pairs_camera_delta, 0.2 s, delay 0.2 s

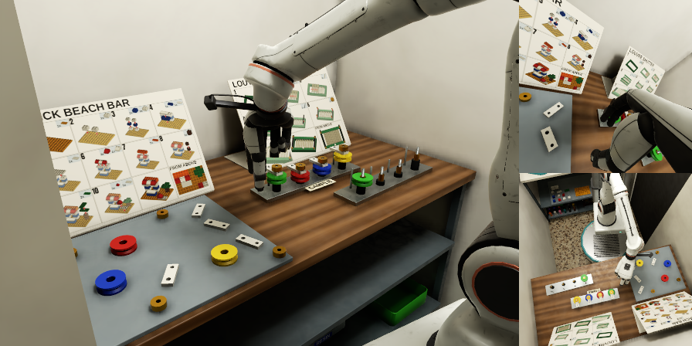R -3 2 927, 1 90 43, -6 -43 90, 64, tips 21 24 177, 34 109 178, 9 109 178, -14 58 94, -30 55 85. Base. Camera 1330, -1 -91 -41

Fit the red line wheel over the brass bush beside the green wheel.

position x=-94 y=+19 z=-36 rotation rx=-0.5 ry=-4.2 rz=-1.8 grip=+1 thumb thumb_x=+0 thumb_y=+0 thumb_z=+0 middle middle_x=+0 middle_y=+0 middle_z=+0 ring ring_x=+0 ring_y=+0 ring_z=+0 little little_x=+0 little_y=+0 little_z=+0 | base forward=+0 left=+0 turn_left=+0.0
